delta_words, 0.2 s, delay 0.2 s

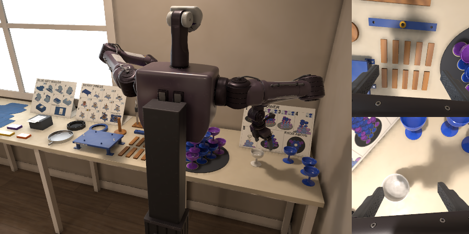R 475 717 1246, 36 92 18, 45 0 -89, 96. L -166 612 1559, 0 100 0, 94 0 -33, 110. Base. Camera 877, 0 41 91, 100 1 0

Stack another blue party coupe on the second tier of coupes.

R right 82 down 17 near 53 ccw 2 L right 0 B500500500
